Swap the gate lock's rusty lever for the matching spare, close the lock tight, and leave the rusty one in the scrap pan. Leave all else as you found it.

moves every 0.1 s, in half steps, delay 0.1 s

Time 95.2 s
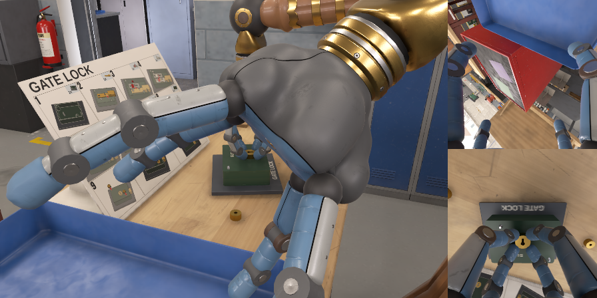C524 R514587440500600500431500428023t500480681i522500681m500522680r479500681e610495405 L491544304428564474553575540195t500610679i610500679m500390679r390500679e640519352

Rt500512492i482500488m500484490r517500489
Rt500521485i469500478m500471479r531500478
Rt500527482i463501473m500466474r536500474
Rt500525484i465501476m499468477r534500477
Rt500525484i463501474m499468478r534499476
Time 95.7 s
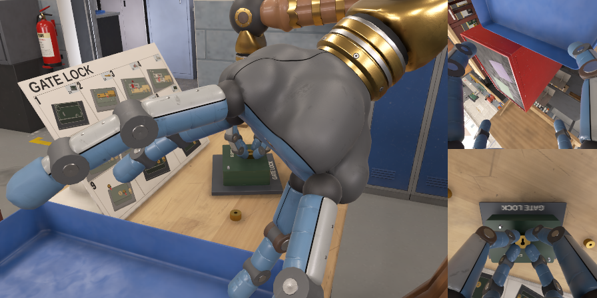C524 R514587439500600500431500427009t500487675i516499677m501515675r485500676e610495405 L491544304428564474552575540195t500610679i610500679m500390679r390500679e640519352

R503504503t500518488i469501478
R503498503r530500478
R503492503
R503486503
R503480503
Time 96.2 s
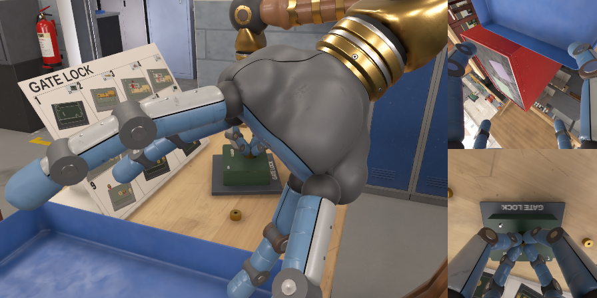C524 R514586440500600500431500427009t500487676i516499677m501515676r485500676e610495404 L491545304428564474553575540195t500610679i610500679m500390679r390500679e640519352

R504478501
R512476502
R525474506e517494487
R550480508e539498486
R575490510e563502488
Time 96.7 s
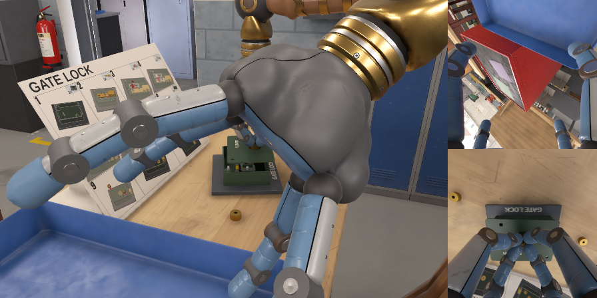C524 R520580441500600500431500428009t500487676i516500677m500516676r485500677e615494402 L491545304428564474553575540195t500610679i610500679m500390679r390500679e640519352

R593496512e576502488
R601498513e579498485
R599510514e576494488
R592528514e568494493
R570546511e547498499
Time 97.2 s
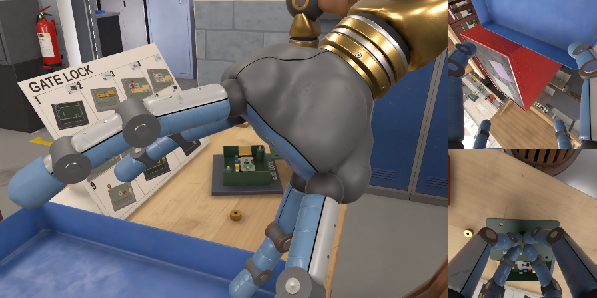C524 R545583444499600500431499428010t500487676i516500677m500516676r485500677e637493399 L491544303428564474552575540195t500610679i610500679m500390679r390500679e640519352

R544558506e523506506
R522554503e508508509
R508538503e499508510
R502524501e496506507
R504518501e496504505
